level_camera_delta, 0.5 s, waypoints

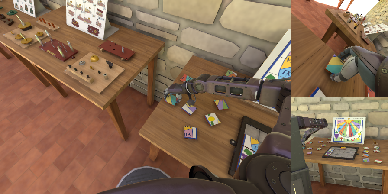R 137 575 379, -1 100 0, -85 -1 53, 52, tips 13 8 104, 20 73 105, 5 73 105, -8 33 50, -18 33 45. Base. Camera 1431, 0 83 56, 100 0 0

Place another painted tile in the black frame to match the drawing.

R520450490500517499486t500509499i500495500m500496499r499502498l500501498 B500500500
